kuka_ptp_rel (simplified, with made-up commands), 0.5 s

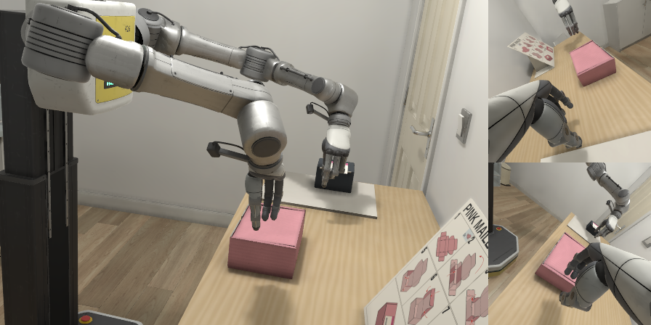R joints 69 75 -78 99 126 -54 -68, 601 -321 153, 3 0 -100, 1 100 0, 35, tips 14 25 134, 25 76 135, 7 76 135, -11 77 131. L joints 67 43 -65 79 101 -60 -35, 708 130 118, -9 4 -100, -22 97 6, 40, tips 12 -15 137, 23 -91 139, 5 -52 117, -11 -44 71. Torso joints 810. Base. Camera 753 -1254 559, -19 94 -30, 97 23 9

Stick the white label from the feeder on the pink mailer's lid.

L: GRIP(72.2)
L: SET_thumb({thumb_x -2.3, thumb_y 11.6, thumb_z -2.3})
L: SET_index({index_x -4.8, index_y -9.9, index_z -2.6})
L: SET_middle({middle_x 0.3, middle_y 0.2, middle_z -20.6})
